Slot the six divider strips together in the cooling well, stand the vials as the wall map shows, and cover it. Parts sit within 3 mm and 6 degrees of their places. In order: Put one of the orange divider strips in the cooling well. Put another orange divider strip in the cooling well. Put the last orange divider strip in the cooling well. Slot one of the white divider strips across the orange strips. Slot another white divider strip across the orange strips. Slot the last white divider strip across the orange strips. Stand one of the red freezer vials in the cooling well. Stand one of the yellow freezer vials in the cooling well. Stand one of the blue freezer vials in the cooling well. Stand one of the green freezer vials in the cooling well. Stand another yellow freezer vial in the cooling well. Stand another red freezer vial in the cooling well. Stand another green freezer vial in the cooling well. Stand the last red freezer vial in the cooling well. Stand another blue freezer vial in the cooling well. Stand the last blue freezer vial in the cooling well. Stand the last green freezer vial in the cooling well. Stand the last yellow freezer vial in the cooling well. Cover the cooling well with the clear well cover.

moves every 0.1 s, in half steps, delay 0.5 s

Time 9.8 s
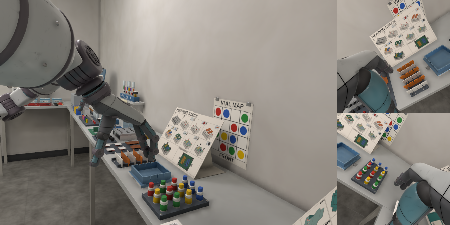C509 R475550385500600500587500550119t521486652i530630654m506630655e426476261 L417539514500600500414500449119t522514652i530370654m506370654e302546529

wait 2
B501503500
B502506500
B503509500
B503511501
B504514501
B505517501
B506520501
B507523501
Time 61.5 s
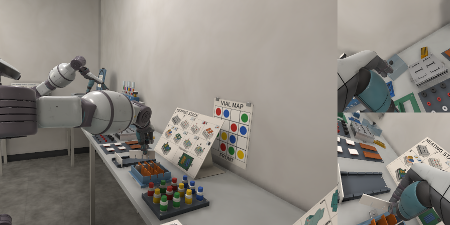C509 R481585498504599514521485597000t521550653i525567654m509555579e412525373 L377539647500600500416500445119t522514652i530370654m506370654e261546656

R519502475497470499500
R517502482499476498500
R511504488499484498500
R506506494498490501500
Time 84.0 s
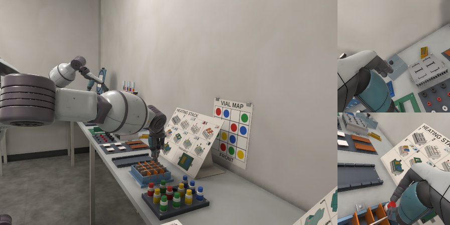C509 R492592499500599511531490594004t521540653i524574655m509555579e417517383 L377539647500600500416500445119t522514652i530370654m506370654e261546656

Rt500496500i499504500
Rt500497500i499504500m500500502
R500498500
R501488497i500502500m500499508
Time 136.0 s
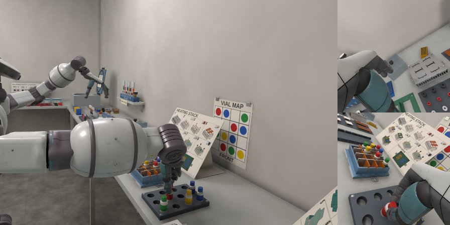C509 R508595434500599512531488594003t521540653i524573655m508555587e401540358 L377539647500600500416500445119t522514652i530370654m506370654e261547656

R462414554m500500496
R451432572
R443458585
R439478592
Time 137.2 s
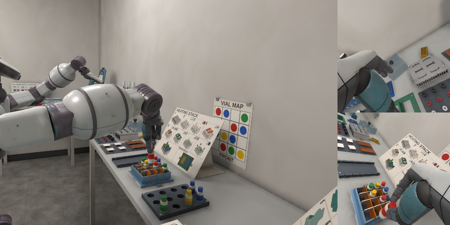C509 R485570468501599512531489594003t521540653i524572655m509555579e400534358 L377539647500600500416500445119t522514652i530370654m506370654e261547656

R492506513
hold
hold
hold
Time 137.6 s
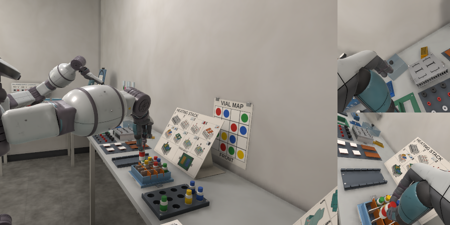C509 R477573479501599512531488594003t521540653i524572655m509555579e401532360 L377539647500600500416500445119t522514652i530370654m506370654e261547656

R500514500496500501500t502512497i501490497m500501500
R499530503494500502500
R499546503494500502500
R500552500
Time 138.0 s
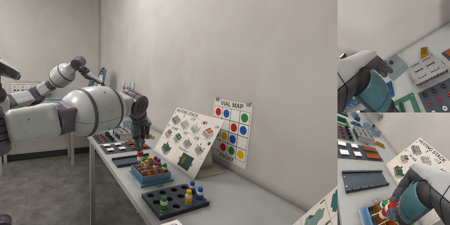C509 R476574482501599512531488594003t521540653i524572655m509555579e402531361 L377539647500600500416500445119t522514652i530370654m506370654e261546656

R502552499
R500548500
R500540500
R500530500
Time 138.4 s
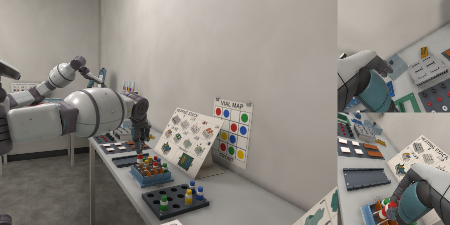C509 R475578482500599510531491595004t521540653i524573655m509556579e403531361 L377539647500600500416500445119t522514652i530370654m506370654e261546656

R500516500
R500508500t502508498i501492498
Rt501503499i501497499
R500504500t500499500i500500499
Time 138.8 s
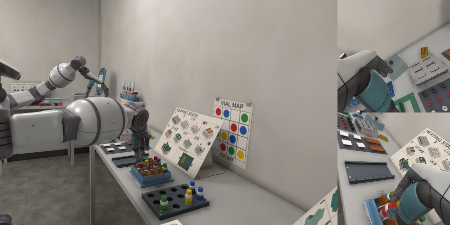C509 R475589482499600509531491595004t521540653i524573655m509556579e403532361 L377539647500600500416500445119t522514652i530370654m506370654e261546656

Ri500501500
Rt500499500
Ri500501500
Rt500497500i500502500
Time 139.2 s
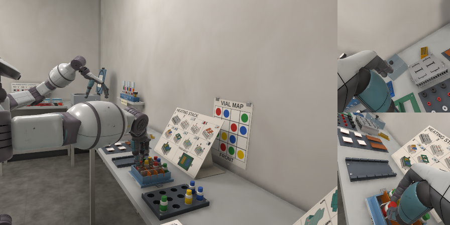C509 R475592482499600509531491595004t522540653i524573655m509556579e403533361 L377539647500600500416500445119t522514652i530370654m506370654e261546656

Rt500494500i499508499m500499503
Rt500495500i499507500m500498505
Rt500498500i499504500m500499509
R502498499t500501500m500500508
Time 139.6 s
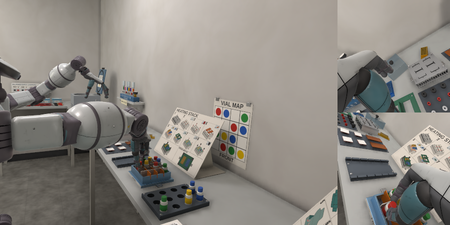C509 R475592482499600509531491595007t521538653i524575655m509556579e403533361 L377539647500600500416500445119t522514652i530370654m506370654e261546656

R501486497m500500504
R505472496m500500503
R517458488m500500503
R533452479
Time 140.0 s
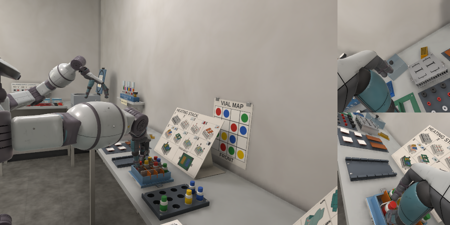C509 R475592482499600509531491595014t521533653i523582655m509554583e403533361 L377539647500600500416500445119t522514652i530370654m506370654e261546656

R556454464502500499500m500500503
R576466449
R589484441
R592496440502500499500
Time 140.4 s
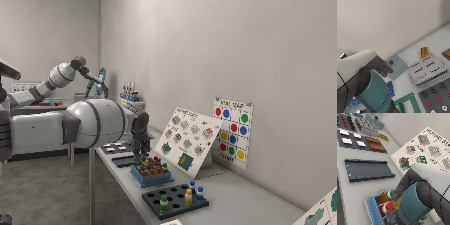C509 R477588481500600509531491595013t521535653i523582655m509554590e403533361 L377539647500600500416500445119t522514652i530370654m506370654e261546656

R592508440
R592514440
R590518441
R589522441502500499500
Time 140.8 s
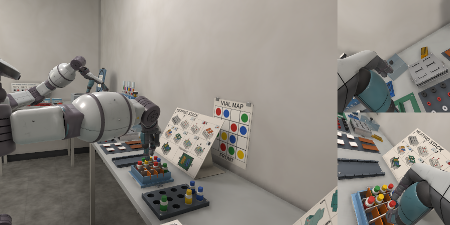C509 R491580472500599510531490595013t521535653i523582655m509554593e405530363 L377539647500600500416500445119t522514652i530370654m506370654e261546656

R585524444
R578524448
R565520459499502498500
R549518468
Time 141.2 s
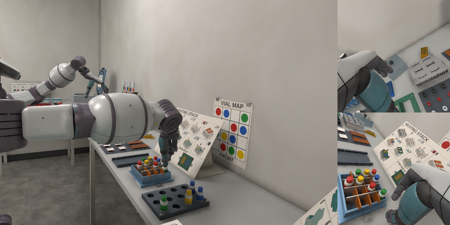C509 R509583459499599511531489594013t521535653i523582655m509554593e410528369 L377539647500600500416500445119t522514652i530370654m506370654e261546656

R531512480
R519506488499500498500
R509504495
hold
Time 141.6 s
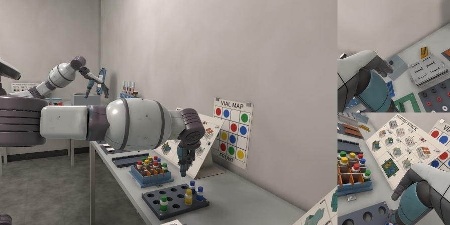C509 R525587448499599513531488594013t521535653i523582655m509554593e417528378 L377539647500600500416500445119t522514652i530370654m506370654e261546656

R500500500
hold
R500502500
R498516501
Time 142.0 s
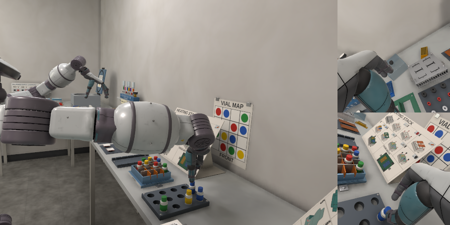C509 R530589445500599513531488594013t521535653i523582655m509554593e419529382 L377539647500600500416500445119t522514652i530370654m506370654e261546656

R498530501
R499532498
R500526500
R500514500
hold
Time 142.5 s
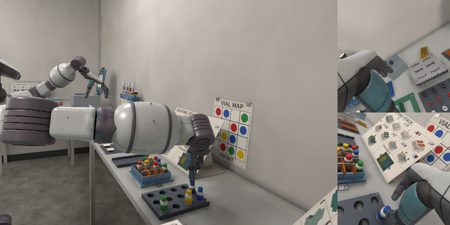C509 R530590445500599512531488594013t521535653i523582655m509554593e419529382 L377539647500600500416500445119t522514652i530370654m506370654e261546656

hold
Rt500501500i500498500
Rt500504500i501495500
Rt500504500i501494500
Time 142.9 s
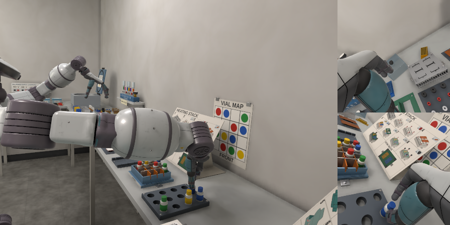C509 R530595445500599512531488594013t521535653i523582655m509554593e420531381 L377539647500600500416500445119t522514652i530370654m506370654e261546656

Rt500504500i501494500
Rt500504500i501495500
Ri501495500
Rt500501499i500497499
Rt500505498i500494497m500500498
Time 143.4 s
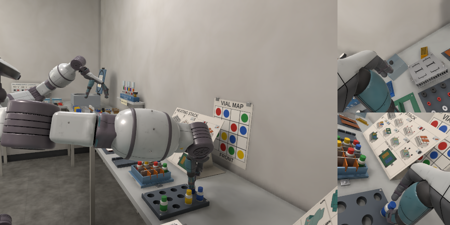C509 R530595445500599512531488594009t522537653i523579655m509554593e420531381 L377539647500600500416500445119t522514652i530370654m506370654e261546656

Rt501510497i501490496m500499496
Rt501512497i502490497
R500498500m500500496
R500486500m500500496
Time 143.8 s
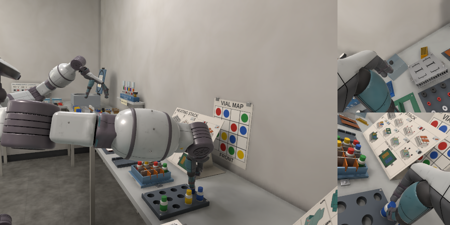C509 R530595445500599512531488594004t522539653i524575656m509554593e420531381 L377539647500600500416500445119t522514652i530370654m506370654e261546656

R498472501m500500496
R497450503m500500496
R492432507
R479416515t502510497m500500496
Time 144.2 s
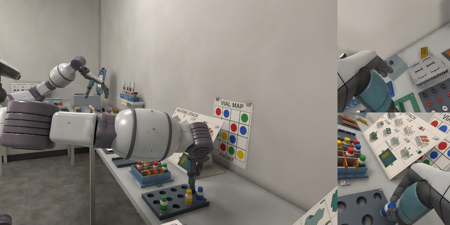C509 R530595445500599512531488594003t521540653i524573654m509553589e420531381 L377539647500600500416500445119t522514652i530370654m506370654e261546656

R462412526
R443422541m500501497
R428440552
R418466561
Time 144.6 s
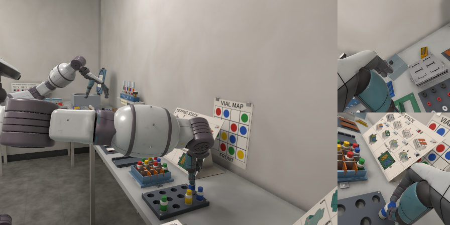C509 R530588446500599512531488594003t521540653i525573655m509554584e419528381 L377539647500600500416500445119t522514652i530370654m506370654e261546656

R415484564500500500500m500502498
R413500565
R413508565
R416516562
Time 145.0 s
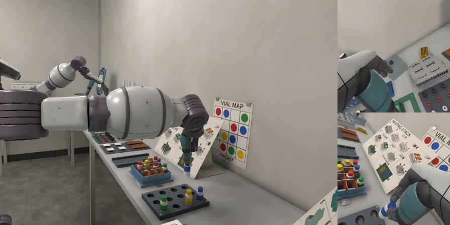C509 R523573451501599512531488594003t521540653i525573655m509554581e415524377 L377539647500600500416500445119t522514652i530370654m506370654e261546656

R425522555
R439520546
R452518536
R469514522
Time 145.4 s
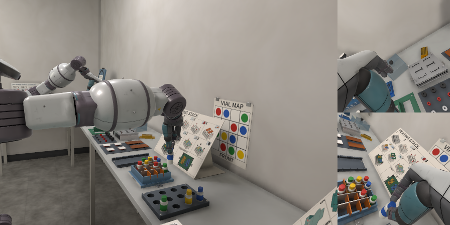C509 R504569465501599512532488594004t522540653i525573655m509556578e407525367 L377539647500600500416500445119t522514652i530370654m506370654e261546656

R481510512
hold
R499500503
hold
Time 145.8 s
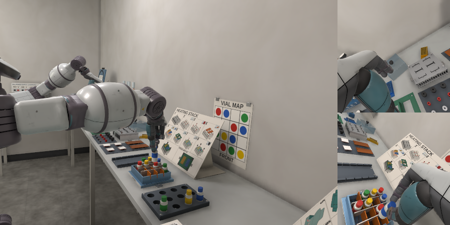C509 R491572475501599512531488594004t522540653i525573655m509556578e405527365 L377539647500600500416500445119t522514652i530370654m506370654e261546656

hold
R501514502496500501500
R501530502494500502500
R501546502
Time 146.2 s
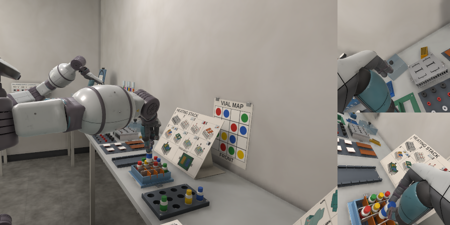C509 R486574478501599513531488594004t522540653i525573655m509556578e404528364 L377539647500600500416500445119t522514652i530370654m506370654e261546656

R500552500
R500552500
R500548500
R500540500
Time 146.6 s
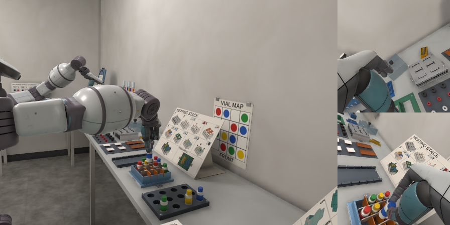C509 R486576479500599511531489594004t522540653i525573655m509556578e405527365 L377539647500600500416500445119t522514652i530370654m506370654e261546656

R500530500
R500518500
R500508500t502508498i501493498
R500502500t501503499i500498499
